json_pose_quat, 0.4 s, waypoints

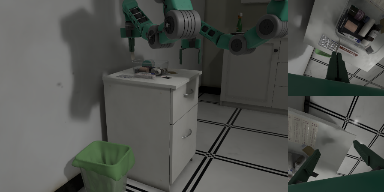R 475 26 710, 0 0 -100, 0 -100 0, 104. L 400 385 787, 0 -1 -100, -35 -94 1, 1. Base. Camera -1016 415 962, 95 -6 -29, -7 -100 -2
{"right": {"position": [0.475, 0.026, 0.710], "rotation": [0.001, -1.000, 0.000, 0.000], "gripper": 0.104}, "left": {"position": [0.400, 0.385, 0.787], "rotation": [0.004, 0.984, -0.177, 0.002], "gripper": 0.001}, "base": [0.000, 0.000, 0.000]}

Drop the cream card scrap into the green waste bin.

{"right": {"rotation": [0.000, -1.000, 0.000, 0.000]}, "left": {"position": [0.368, 0.506, 0.760], "rotation": [0.002, 0.984, -0.177, 0.001], "gripper": 0.000}}
